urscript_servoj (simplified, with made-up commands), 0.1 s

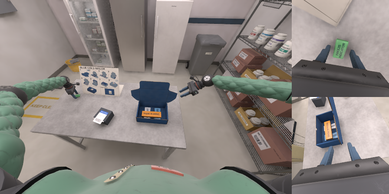R joints 81 68 -104 108 124 -43 -69, 691 -294 222, 5 71 -70, 100 -9 -3, 45. L joints 71 50 -106 41 107 -60 -88, 853 761 19, 0 0 -100, -97 -25 0, 62. Torso joints 856. Base. Head 0 49. Camera 144 1 812, 65 0 -76, 0 -100 0
right: servoj([1.4054, 1.1843, -1.8188, 1.8856, 2.1708, -0.7461, -1.1981])
right: rq_move(151)
left: servoj([1.2351, 0.8750, -1.8567, 0.7092, 1.8667, -1.0489, -1.5291])
left: rq_move(111)
set_torso([0.856])
set_base([0.000, 0.000, 0.0000])
set_head([-0.0011, 0.8487])

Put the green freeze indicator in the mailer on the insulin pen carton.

right: servoj([1.4047, 1.1852, -1.8190, 1.8867, 2.1706, -0.7450, -1.1989])
left: servoj([1.2284, 0.8686, -1.8588, 0.6974, 1.8739, -1.0426, -1.5371])
set_base([0.000, 0.000, -0.0003])
set_head([0.0016, 0.8487])
